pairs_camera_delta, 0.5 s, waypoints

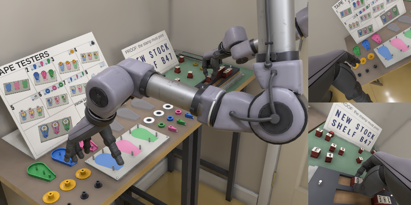R 230 -111 1454, 0 85 53, -54 -45 71, 4, tips 14 32 124, 21 58 125, 5 45 63, -12 43 56, -28 40 51. L -128 129 847, 20 88 43, 82 9 -56, 96, tips 15 12 123, 26 -105 124, 5 -106 125, -16 -106 122, -40 -102 103. Base. Camera 708, -2 -86 -51

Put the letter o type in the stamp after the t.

R: position x=+1 y=-2 z=+0 grip=+4 thumb thumb_x=+0 thumb_y=-3 thumb_z=+0 index index_x=+0 index_y=+2 index_z=+0 middle middle_x=+0 middle_y=+0 middle_z=+0 ring ring_x=+0 ring_y=+0 ring_z=+0 little little_x=+0 little_y=+0 little_z=+0 | L: position x=+0 y=+0 z=+0 | base forward=+0 left=+0 turn_left=+0.0
